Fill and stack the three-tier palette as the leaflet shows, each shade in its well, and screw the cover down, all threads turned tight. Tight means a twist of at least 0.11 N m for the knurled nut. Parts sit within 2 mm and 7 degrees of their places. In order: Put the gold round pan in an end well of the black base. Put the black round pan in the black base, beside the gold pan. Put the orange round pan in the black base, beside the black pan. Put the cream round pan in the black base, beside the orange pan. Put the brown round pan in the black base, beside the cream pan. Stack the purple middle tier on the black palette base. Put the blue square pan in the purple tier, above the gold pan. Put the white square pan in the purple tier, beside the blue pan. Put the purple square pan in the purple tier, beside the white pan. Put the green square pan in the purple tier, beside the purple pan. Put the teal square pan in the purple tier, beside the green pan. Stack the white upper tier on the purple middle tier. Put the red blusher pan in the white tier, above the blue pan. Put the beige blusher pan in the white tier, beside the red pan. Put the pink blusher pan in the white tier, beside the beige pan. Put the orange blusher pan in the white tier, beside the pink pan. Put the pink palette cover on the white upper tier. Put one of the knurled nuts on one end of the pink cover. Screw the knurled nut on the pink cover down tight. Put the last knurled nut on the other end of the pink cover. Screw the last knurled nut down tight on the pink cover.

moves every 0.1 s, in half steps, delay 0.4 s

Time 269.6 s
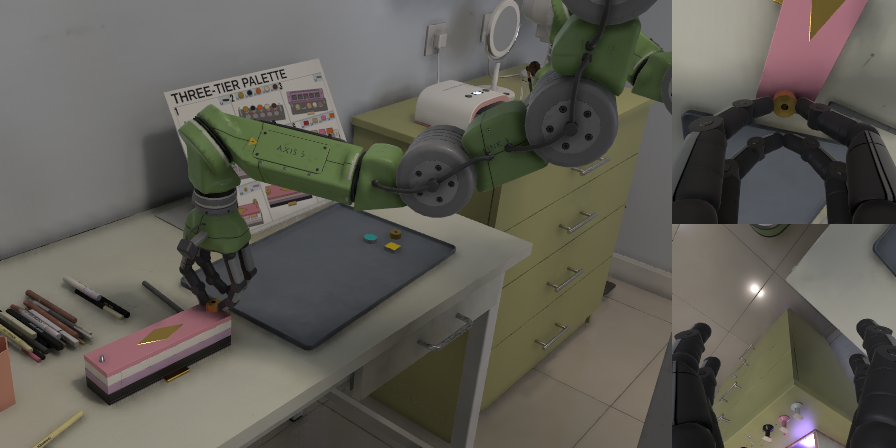C526 R608625605500600500400500499126t518426647i518574647m482574647r482426647e644577538 L464658501503600506412500548016t518516647i518484646m482493644r482506644e536592476

L503498499500498500500t500494497i500508497m500502499r500498499
L500498500500494500500t500498499i500503499m500501499r500499499
L499500502500486500500t500501500i500499500m500499500r500501500
L496498503500468500500i500499500m500499500r500501500
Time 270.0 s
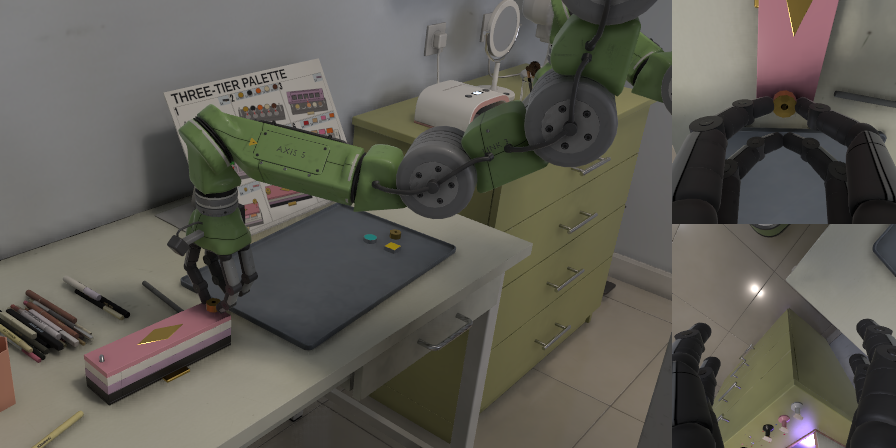C526 R608625605500600500400500499126t518426647i518574647m482574647r482426647e644577538 L464658501504600505421500561016t518516647i518484647m482493644r482506644e536593476

L494498504500448500500t500502500i500498500m500498500r500502500
L489498504500420500500t500502500i500498500m500497500r500503500
L486498502502398501500t500505500i500495500m500492501r500508501
L485498499502388501500i500494500m500490502r500511502
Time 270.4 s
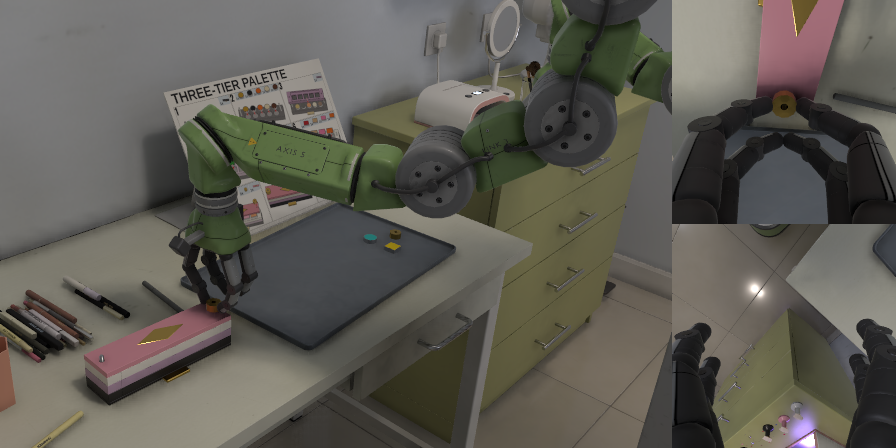C526 R608625605500600500400500499126t518426647i518574647m482574647r482426647e644577538 L464658501503600505414500551020t518518647i518482647m482492644r482507644e536592476

L486498496500386500500i500497500m500490502r500511502
L487498494500386500500i500500499m500493502
L489498490500384500500i500502500r500505501
L491498487500384500500i500501500m500497501
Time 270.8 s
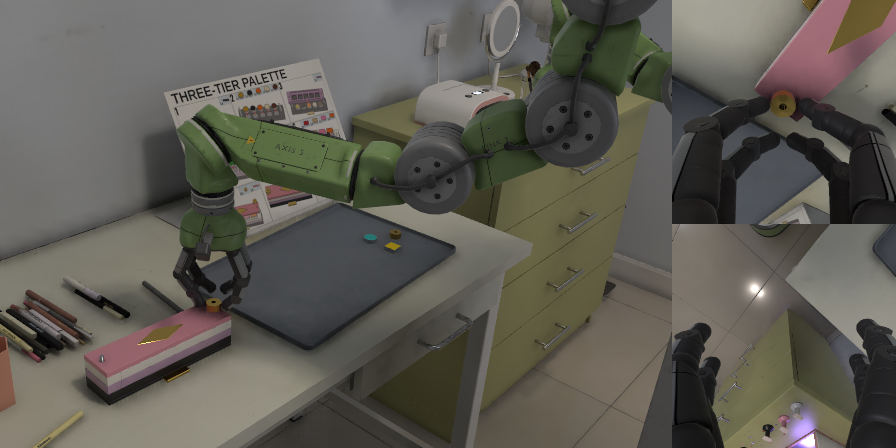C526 R608625605500600500400500499126t518426647i518574647m482574647r482426647e644577538 L461658502500600507400500497027t518521647i518478647m482487644r482512644e535591476

L493498486500386500500
L496498485500386500500t500499500m500499500
L501498485500386500500
L503498484500386500500
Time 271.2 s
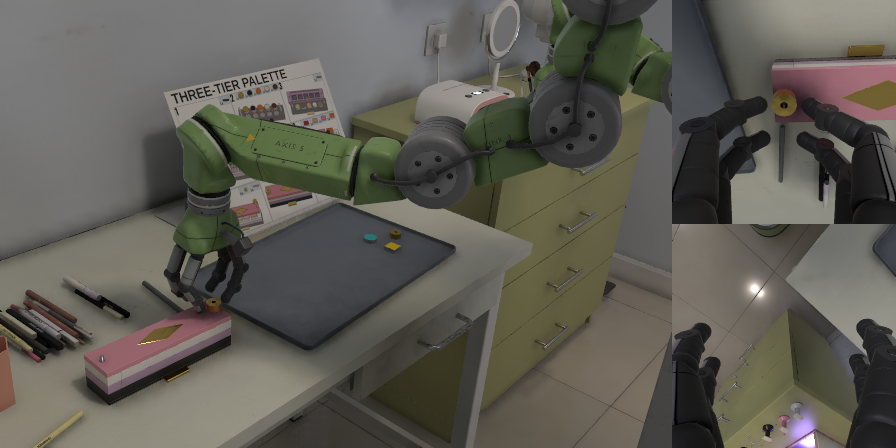C526 R608625605500600500400500499126t518426647i518574647m482574647r482426647e644577538 L458658500495600505435500424030t518523647i518477647m482479646r482521646e535590476

L506496483500384500500
L509498485500384500500
L513498486500386500500
L515498492500386500500
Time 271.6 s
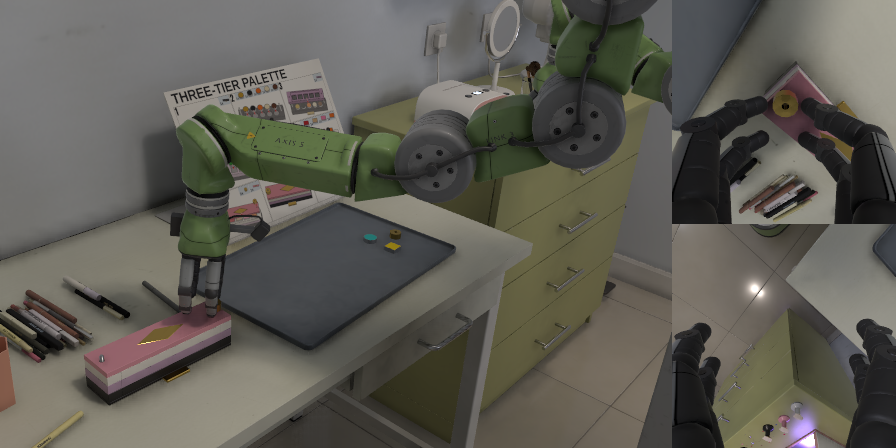C526 R608625605500600500400500499126t518426647i518574647m482574647r482426647e644577538 L457658497494600499522500402029t518522647i518477647m482478647r482522646e535587476

L517498492500384500500
L518498495500386500500
L517498497500386500500
L517498501500386500500
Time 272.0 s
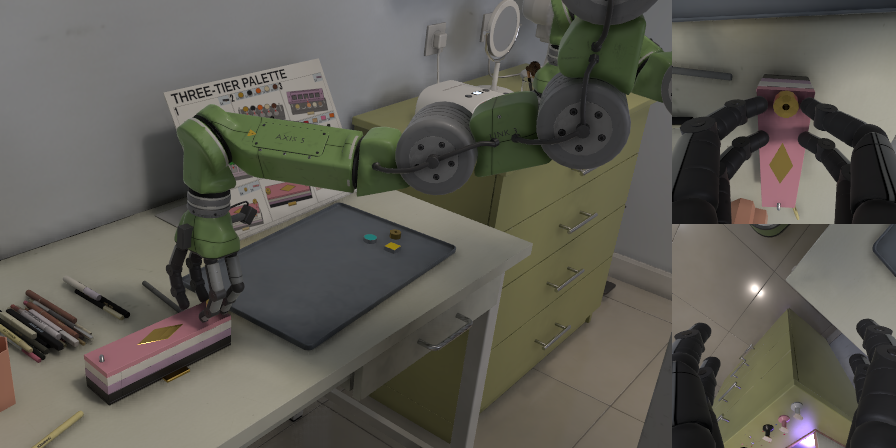C526 R608625605500600500400500499126t518426647i518574647m482574647r482426647e644577538 L459657494496600495581500442029t518522647i518477647m482478647r482522646e535585476

L517498506500386500500
L514498507500398500500
L511498505500418500500
L507498503500452500500
